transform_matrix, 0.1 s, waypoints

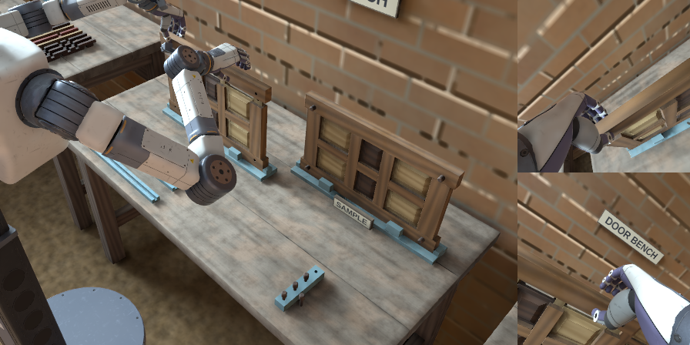R 615 -234 329, 53 -5 -84, 82 -21 53, 40, tips 15 20 124, 21 74 125, 4 75 125, -13 75 121, -28 77 109. L 698 54 311, 0 0 -100, -97 23 0, 20, tips 15 -28 124, 22 -62 125, 4 -63 125, -13 -62 122, -28 -61 109. Base. Camera -447 -1008 1098, 63 40 -66, 55 -84 1
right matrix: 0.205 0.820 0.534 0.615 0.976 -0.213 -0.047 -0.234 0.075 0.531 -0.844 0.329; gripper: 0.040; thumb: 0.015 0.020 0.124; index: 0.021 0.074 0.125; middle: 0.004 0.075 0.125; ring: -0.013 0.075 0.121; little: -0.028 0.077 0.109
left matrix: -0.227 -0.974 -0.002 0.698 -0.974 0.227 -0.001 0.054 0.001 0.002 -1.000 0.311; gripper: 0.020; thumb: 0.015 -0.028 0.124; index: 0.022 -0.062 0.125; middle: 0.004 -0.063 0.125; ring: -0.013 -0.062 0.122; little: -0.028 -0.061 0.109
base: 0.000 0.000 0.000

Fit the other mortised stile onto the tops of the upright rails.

right matrix: 0.212 0.928 0.307 0.618 0.976 -0.215 -0.022 -0.263 0.045 0.305 -0.951 0.335; thumb: 0.015 0.019 0.124; index: 0.021 0.075 0.126
left matrix: -0.232 -0.973 -0.003 0.698 -0.973 0.232 -0.002 0.054 0.002 0.002 -1.000 0.312; gripper: 0.005; thumb: 0.019 -0.061 0.110; index: 0.021 -0.047 0.119; middle: 0.004 -0.053 0.121; ring: -0.012 -0.055 0.119; little: -0.027 -0.060 0.109
